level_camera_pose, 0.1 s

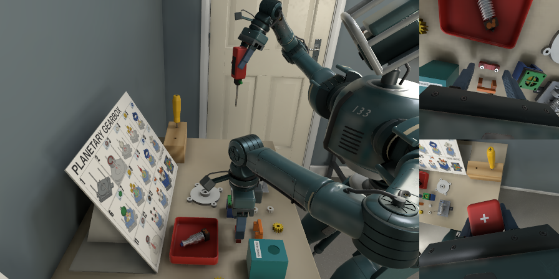R 109 269 1084, -47 87 -18, -35 0 94, 42. L 90 536 572, 0 100 0, 2 0 100, 60. Base. Camera 576, 2 47 88, 100 -3 0
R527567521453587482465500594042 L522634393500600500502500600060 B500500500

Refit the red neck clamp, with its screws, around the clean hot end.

R527567521453586482465500594032 L522635393500600500502500600060
